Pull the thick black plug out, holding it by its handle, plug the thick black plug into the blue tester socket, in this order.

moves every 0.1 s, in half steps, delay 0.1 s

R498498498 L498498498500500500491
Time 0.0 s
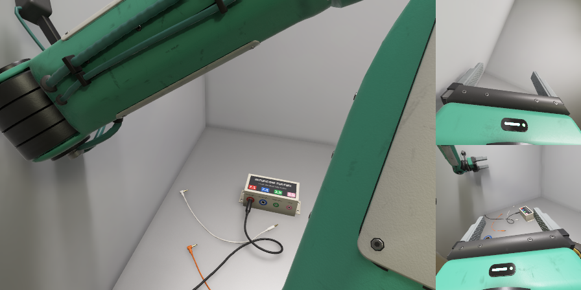C535 R614575318412507547548505588110e707602217 L475535360525507596592469478110e544488301

L506512499
L520530503498502500490
L535554510488506500500e521520510
L546574514475510502491e515506496
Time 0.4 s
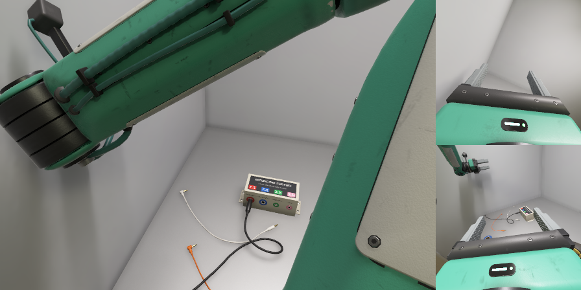C535 R614575318412507547548505588110e707602217 L478539361526509596592469478091e545490302

L551584513467514502500e516510501
L549586513465516502490e522526514
L546590514465516502500
L544592516465516502491
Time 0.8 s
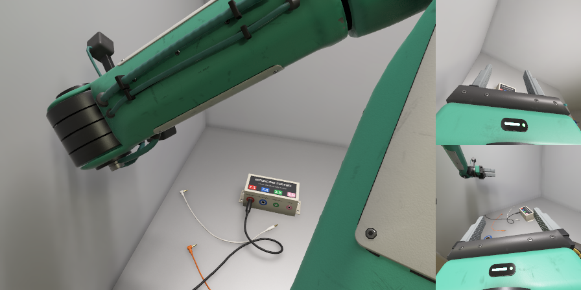C535 R614574318412507547548505588110e707602217 L489557364535531588590465476072e548493303

L540590515465516502500
L536590516465516504491
L534590516465516502500
L531592518465516502490
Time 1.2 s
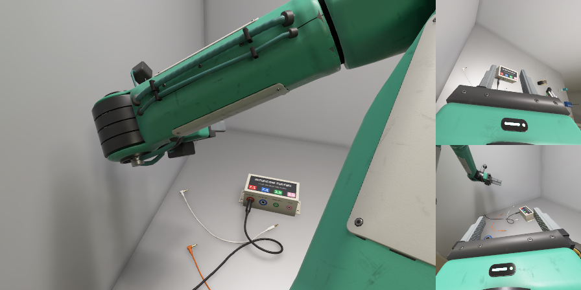C535 R614575318412507547548505588110e707602217 L497574368543550575589461475054e552502309

L527592517465516502500
L528592515465516502500
L528590513465516502500
L529590511467516502500
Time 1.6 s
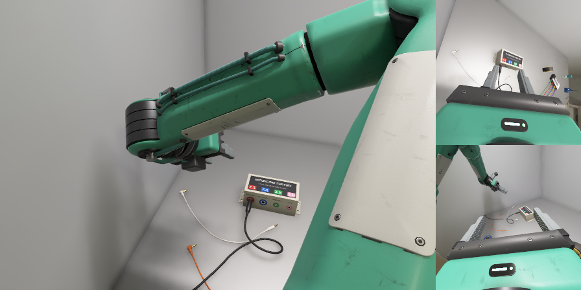C535 R614575318412507547548505588110e707602217 L504596372551569552586455476044e554513316

L527590511467516502500
L527590509465516502497
L525584506471512501500
L521574506484508501500
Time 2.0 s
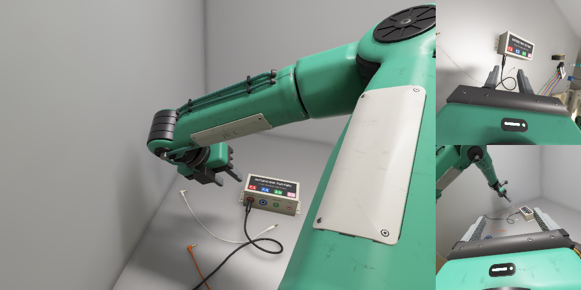C535 R614575318412507547548505588110e707602217 L510616375554580527584450478041e554526323

L516556503492504501500
L510538502
R498498498 L506520501
L502508500
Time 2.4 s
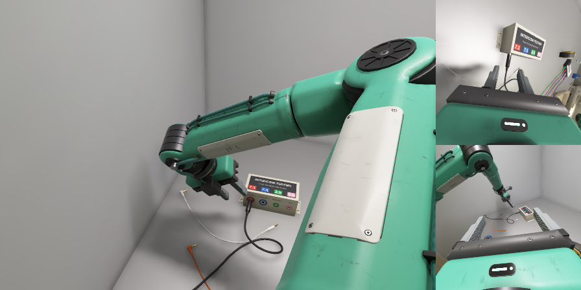C535 R614575318412507547548505588110e707602217 L514627376555581521584449478041e554535326

hold
L498498498
hold
hold
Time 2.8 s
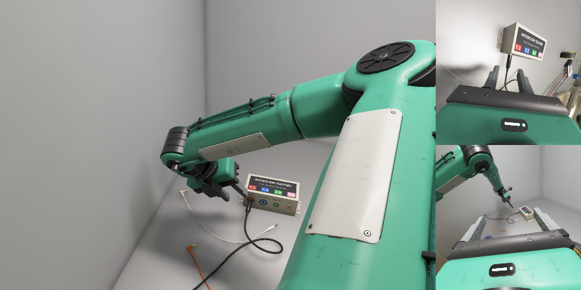C535 R614575318412507547548505588110e707602217 L514628376554581521584450478041e554535326

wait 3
L498498498
hold
hold
L500500500500500500493
L511516504500502500500
L527534509500502500492e508520501
L536548512500502502500e512528500
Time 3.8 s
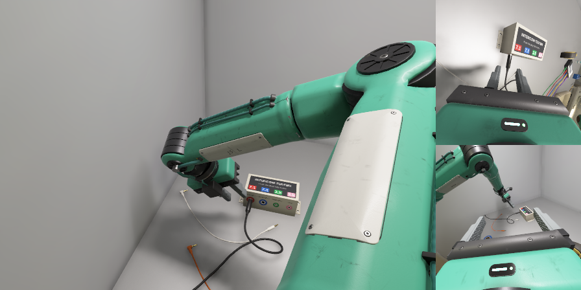C535 R614575318412507547548505588110e707602217 L514628376554581521584450478034e554536326

L538552515
L532548512500502500500
L523536508
L513522504
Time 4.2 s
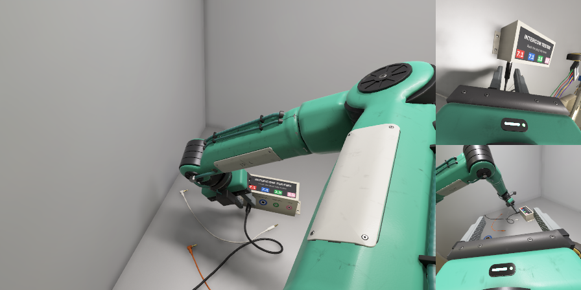C535 R614575318412507547548505588110e707602217 L523639380554582520583450477025e557542326

L508510501
L502504498
hold
hold
